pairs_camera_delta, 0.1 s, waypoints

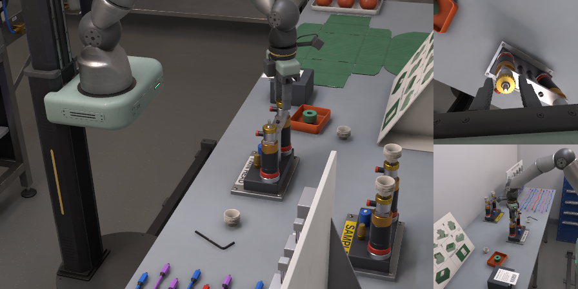R 164 -108 1792, 4 86 50, 28 47 -84, 40. Base. Camera 999, -4 -86 -50

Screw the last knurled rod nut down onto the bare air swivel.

position x=+1 y=+0 z=+1 rotation rx=-2.1 ry=-47.1 rz=-27.2 | base forward=+0 left=+0 turn_left=+0.0
